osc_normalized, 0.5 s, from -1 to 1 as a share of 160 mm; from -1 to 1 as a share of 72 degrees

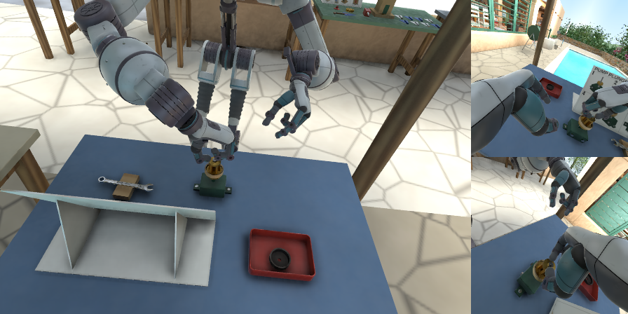R 715 169 135, 1 1 -100, -49 87 0, 8, tips 24 38 133, 26 78 136, 9 55 93. L 570 316 197, 54 -54 -64, -71 -71 -1, 26, tips 22 -26 153, 22 -90 155, 9 -54 92. Camera 1274 306 716, -71 -10 -69, -23 97 10

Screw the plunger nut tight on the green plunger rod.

[-0.012, 0.003, -0.003, 0.001, 0.002, 0.491, 1.00, 0.000, 0.031, 0.000, 0.006, -0.048, -0.005, 0.000, 0.000, 0.000, 0.000, 0.000, 0.000, 0.000, 0.000, 0.000, 0.57, 0.000, 0.000, 0.000, 0.000, 0.000, 0.000, 0.000, 0.000, 0.000]
